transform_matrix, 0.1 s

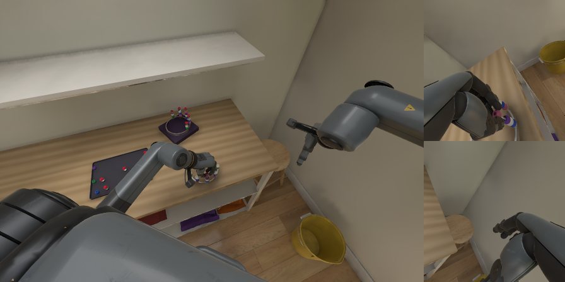R 520 -144 1073, 0 0 -100, 96 -28 0, 96, tips 17 -13 122, 29 106 123, 6 107 125, -18 107 121. L 413 166 880, 0 1 -100, -81 58 1, 9, tips 17 -34 123, 25 -61 125, 6 -57 124, -13 -42 59. Camera 121 28 1500, 58 23 -78, 36 -93 0
right matrix: 0.278 0.961 -0.001 0.520 0.961 -0.278 0.002 -0.144 0.002 -0.002 -1.000 1.073; gripper: 0.096; thumb: 0.017 -0.013 0.122; index: 0.029 0.106 0.123; middle: 0.006 0.107 0.125; ring: -0.018 0.107 0.121
left matrix: -0.582 -0.813 -0.004 0.413 -0.813 0.582 0.012 0.166 -0.007 0.010 -1.000 0.880; gripper: 0.009; thumb: 0.017 -0.034 0.123; index: 0.025 -0.061 0.125; middle: 0.006 -0.057 0.124; ring: -0.013 -0.042 0.059

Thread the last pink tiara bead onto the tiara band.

left matrix: -0.582 -0.813 -0.005 0.412 -0.813 0.582 0.012 0.165 -0.007 0.010 -1.000 0.871; gripper: 0.000; thumb: 0.018 -0.040 0.122; index: 0.025 -0.056 0.123; middle: 0.006 -0.056 0.124; ring: -0.013 -0.042 0.060
